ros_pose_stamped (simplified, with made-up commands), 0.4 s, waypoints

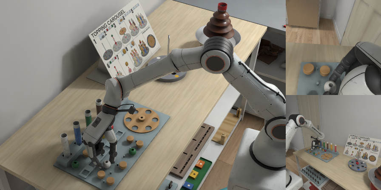R 644 267 38, -31 19 -93, 55 84 -1, 11, tips 22 42 176, 22 89 177, 9 61 99, -14 57 88, -29 57 79. Base. Camera 114 1178 1290, 29 -70 -66, -92 -39 0
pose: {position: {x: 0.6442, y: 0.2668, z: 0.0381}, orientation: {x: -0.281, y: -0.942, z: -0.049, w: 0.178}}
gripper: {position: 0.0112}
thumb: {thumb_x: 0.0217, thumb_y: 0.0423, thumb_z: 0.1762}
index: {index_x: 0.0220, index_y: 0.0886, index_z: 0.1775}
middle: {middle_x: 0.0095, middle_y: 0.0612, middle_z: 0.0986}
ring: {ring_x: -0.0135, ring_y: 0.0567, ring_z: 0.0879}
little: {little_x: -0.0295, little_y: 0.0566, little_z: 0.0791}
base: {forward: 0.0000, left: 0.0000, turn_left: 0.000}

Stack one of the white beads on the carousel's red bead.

pose: {position: {x: 0.6454, y: 0.2258, z: 0.0850}, orientation: {x: -0.308, y: -0.934, z: -0.054, w: 0.176}}
gripper: {position: 0.0000}
thumb: {thumb_x: 0.0217, thumb_y: 0.0493, thumb_z: 0.1752}
index: {index_x: 0.0227, index_y: 0.0831, index_z: 0.1761}
middle: {middle_x: 0.0096, middle_y: 0.0611, middle_z: 0.0917}
ring: {ring_x: -0.0137, ring_y: 0.0579, ring_z: 0.0815}
little: {little_x: -0.0294, little_y: 0.0577, little_z: 0.0751}
base: {forward: -0.0001, left: -0.0002, turn_left: 0.000}
